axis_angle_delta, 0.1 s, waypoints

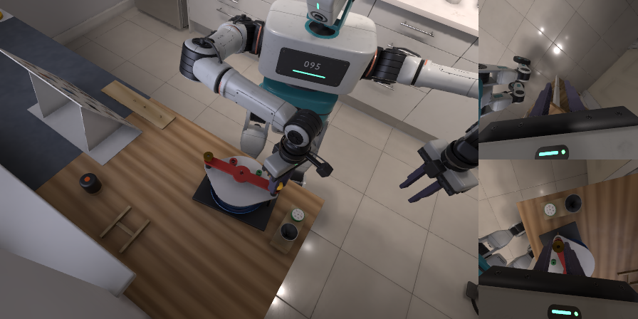R 478 -17 969, 0 0 -100, 76 -65 0, 29. L 409 350 997, 0 0 -100, 88 47 0, 34. Base. Camera 858 -97 1647, -54 -6 -84, -23 97 8

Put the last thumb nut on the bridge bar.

right position: 0.0 0.0 -0.2; rotation: 0.04 0.07 1.00 0.5; gripper: 4.0
left position: 0.0 0.0 0.0
base: 0.0 0.0 0.0
